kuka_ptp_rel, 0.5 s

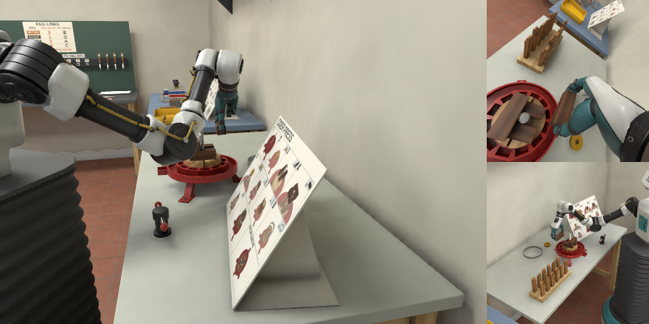R joints 47 31 92 47 -106 -14, 559 -361 187, -12 2 -99, 90 42 -10, 79, tips 15 0 124, 23 94 126, 6 94 126, -10 43 56, -22 42 51. Torso joints 291. Base. Camera -504 -784 454, 90 29 -33, 31 -95 0

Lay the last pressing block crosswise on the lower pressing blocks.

PTP_REL {A1 -9.87, A2 10.75, A3 10.57, A4 16.20, A5 6.98, A6 5.44}
GRIP(64.3)
